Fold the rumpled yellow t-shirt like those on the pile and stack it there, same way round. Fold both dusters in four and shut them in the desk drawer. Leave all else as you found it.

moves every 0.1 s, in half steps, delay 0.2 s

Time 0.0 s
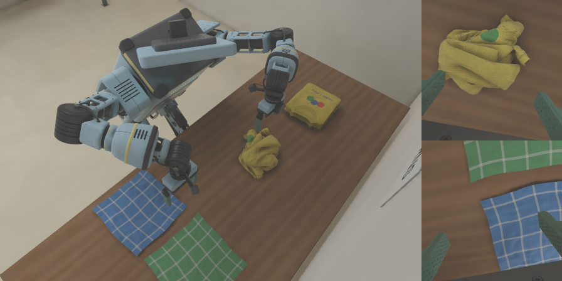C553 R486741373499600500432500427110e412671389 L568734450501600500568499574110e585692524

hold
L500494510
L499484529
L500470551498502500500
L501458570498504500500
L501454581499504498500
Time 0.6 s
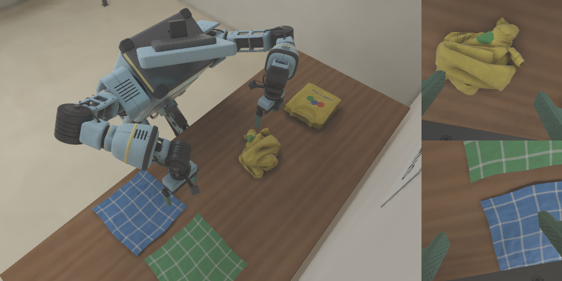C553 R486741372499600500432500427110e412671389 L568731456501600500568500573110e587691530

L501454582
L501452582500504500500
L501452582500504500500e499484572
L499452582500504500500e495484571
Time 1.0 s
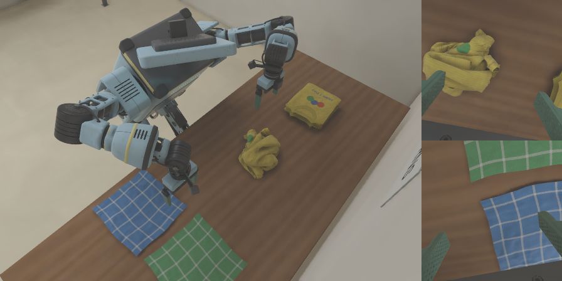C553 R486741373499600500432500427110e412671389 L568721474502600498570500571110e589688546

L499452582
L501452582500502500500
L501452582499504498500
L501454582
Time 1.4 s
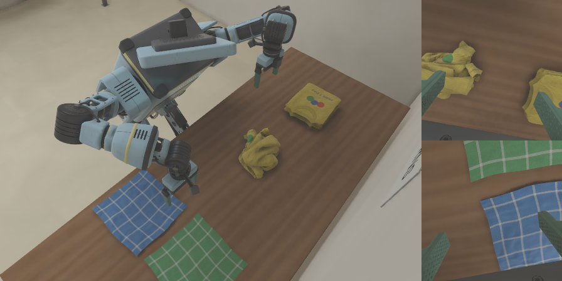C553 R486741373499600500432500427110e412671389 L568709495503600497572500570110e587686562

L501454582500504500500e479490569
L499458570e471478567
L499468553500502500500e470476555
L501482531e479484534
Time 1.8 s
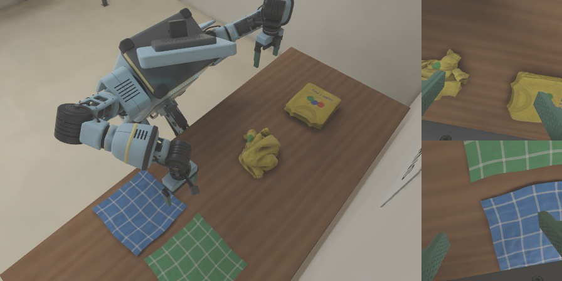C553 R486741373499600500432500427110e412671389 L568700510503600496574501568110e583684577

L501494513
hold
L500500498
hold
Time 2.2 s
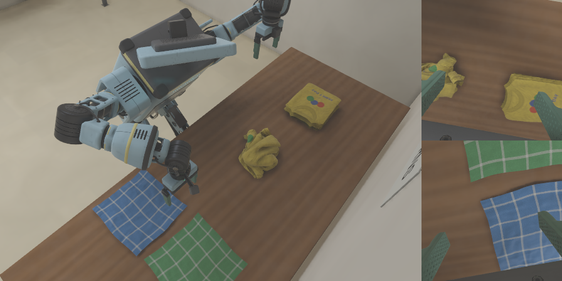C553 R486741373499600500432500427110e412671389 L568698514503600496574500567110e580682581

hold
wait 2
R497496497500504498500
R493494494501508496500
R490490491499510496500
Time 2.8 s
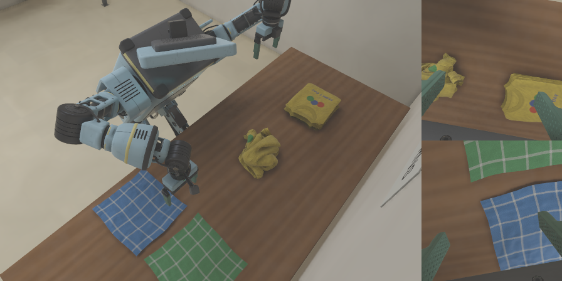C553 R485741372500600500431500427110e411671389 L568698514503600496574500567110e580682581

R488488489499512494500
R484486488500516492500
R481484487500520492500
R479482487502524490500
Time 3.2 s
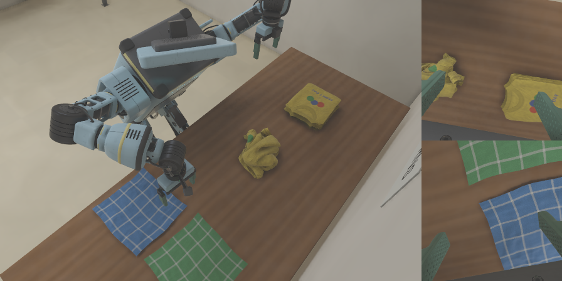C553 R483738370505600500425504434110e406672390 L568698514503600496574500567110e580682581

R477480484503526488500
R475480484503528486500
R475480486504530484500e450516511
R475480486506532483500e448522510
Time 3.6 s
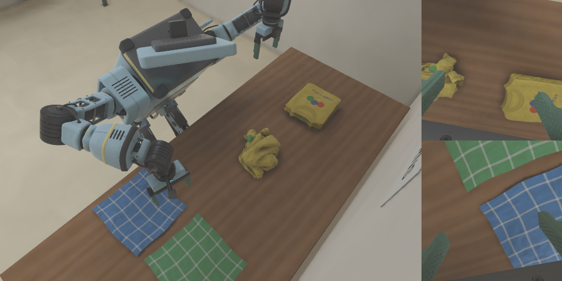C553 R478734367514599500414512450110e397675391 L568698514503600496574500567110e580682581

R474480488509532480500e449530508
R476484488511534480500
R480484491512534478500
R483486494514534477500
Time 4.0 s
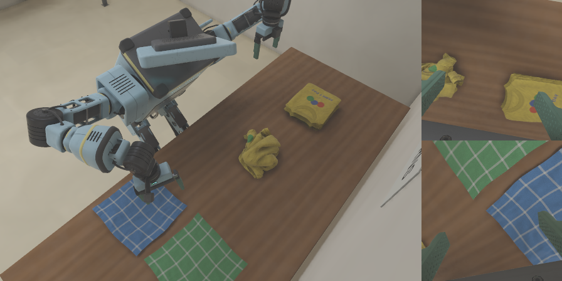C553 R472730364528596501407527475110e386681393 L568698514503600496574500567110e580682581

R486486497518534476500e457556506
R492488500521532474500e462562505
R499488504523530475500e471564501
R506488508525528473500e478570499
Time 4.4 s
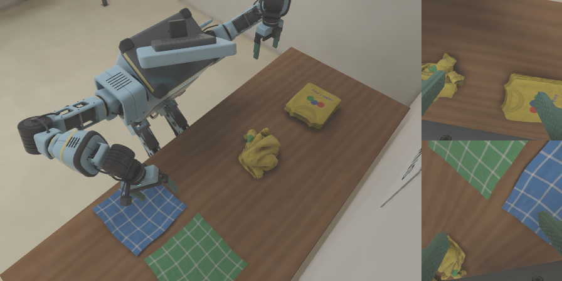C553 R469726363546589503411546503110e376694394 L568698514503600496574500567110e580682581

R516488512527526472500e487578495
R523486516529522472500
R530484522531518475500e510578486
R539482526533514475500e518576486
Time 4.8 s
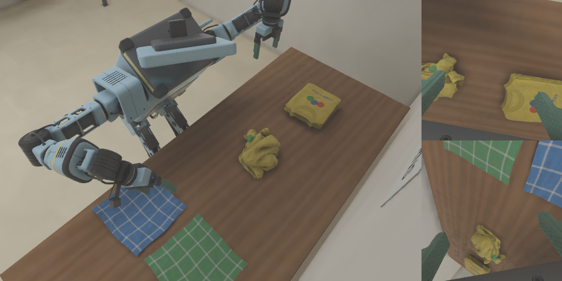C553 R473723366567574510428561534110e373711393 L568698514503600496574500567110e580682581

R548478530533510475500e536574480
R553478536532504479500e549572477
R562482540529496480500e562568474
R571488546527488484500e573562472
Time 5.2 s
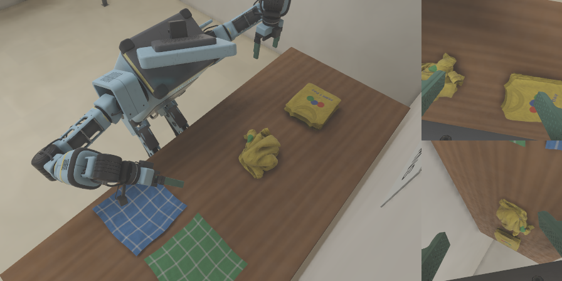C553 R482719372578559520440561552110e380727389 L568698514503600496574500567110e580682581

R577490554522480487500e587552472
R584494562515474489500
R590498571508468494500
R593500582501464496500e614518478
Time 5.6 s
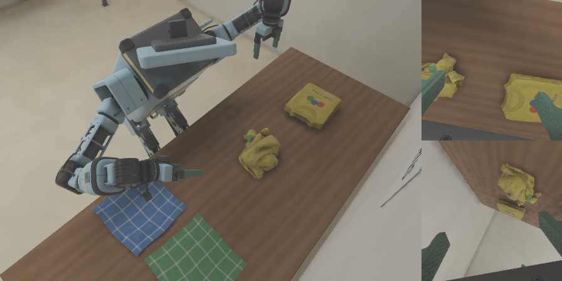C553 R500717384579546540439558553110e399739383 L568698514503600496574500567110e580682581

R593502593497462497500e617500483
R588502604490458500500e618490490
R580502610485458501500e618478496
R573502615481458502500e614470503
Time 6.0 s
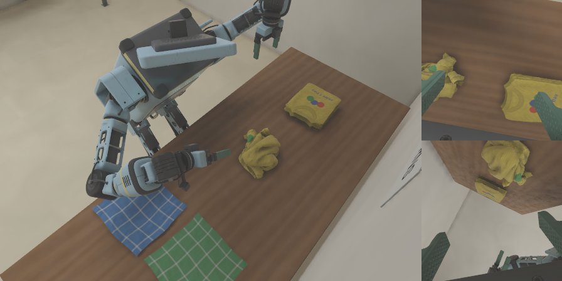C553 R520717405564547561427560531110e425740379 L568698514503600496574500567110e580682581

R564504618477458503500e613458509
R556506618474460504500e607450516
R544510616470462505500e598442522
R535514609468464505500e590436528
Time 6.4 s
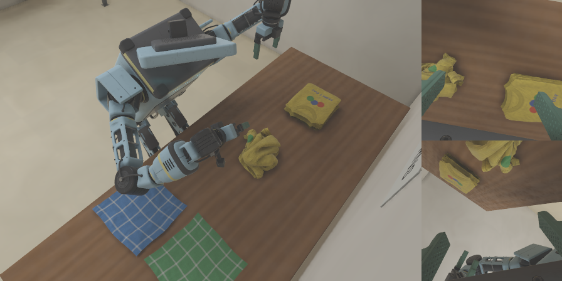C553 R534718431541559569420560496110e451731381 L568698514503600496574500567110e580682581

R527518601466466504500e584438535
R520522593466468504500e575438539
R515526582466472504500e570436544
R509530572464474506500e559436545
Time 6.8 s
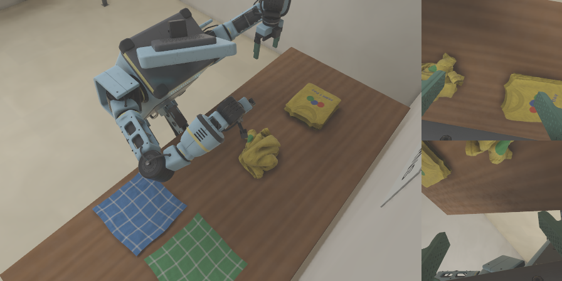C553 R541722453521577560424552460110e470717389 L568698514503600496574500567110e580682581

R506530561464476506500e552438548
R504528550466478504500e546444548
R503530540467480502500e540450549
R503528532468484503500e534452547
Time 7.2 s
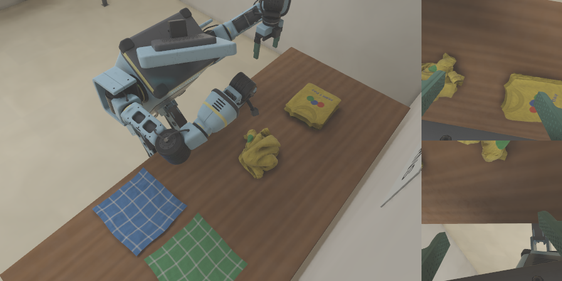C553 R542729467508591540433534435110e482704399 L568698514503600496574500567110e580682581

R500526525470486503500e526456543
R500522518473488502500e523464541
R501522513475490502500e520470538
R502518509479492503500e516472535
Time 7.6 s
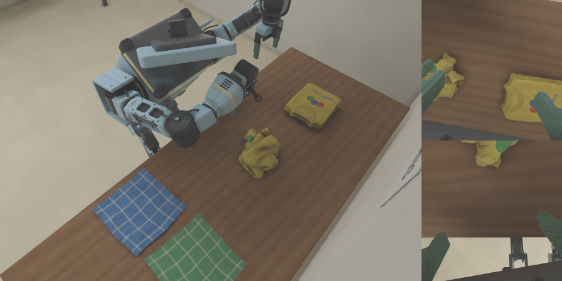C553 R543735473502598518440516421110e488695409 L568698514503600496574500567110e580682581

R501514506481492502500e511474530
R499512504485494501500e508478525
R502508500489496502500
R502506500492498500500
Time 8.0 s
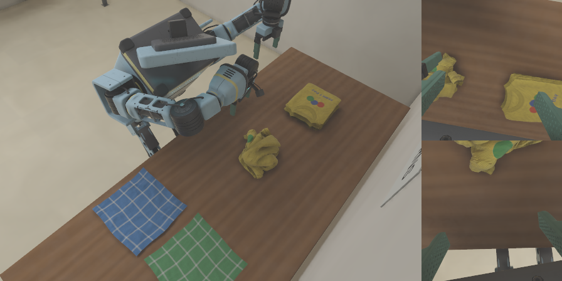C553 R543738474500600504445503416110e491689415 L568698514503600496574500567110e580682581

hold
hold
R500502500500500500497
R505512497500506500500
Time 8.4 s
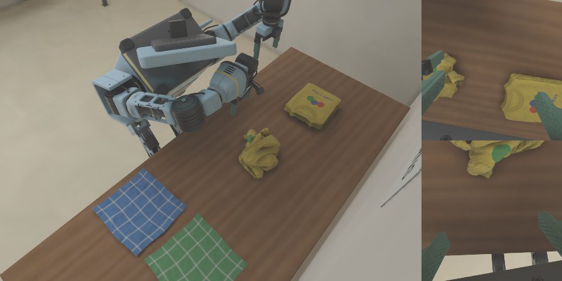C553 R543739474500600500446500416110e492688417 L568698514503600496574500567110e580682581

R511522497500514500493
R520534495500522500500
R527544492500530500495
R529548493500532500500
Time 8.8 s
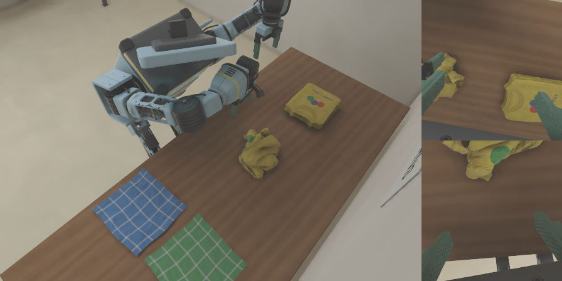C553 R545743474500600500438500422101e493690417 L568698514503600496574500567110e580682581

R529550493500532500494e514520512
R529550491500532500500e510520509
R527550490500532500495e510520509
R525552492500530500500
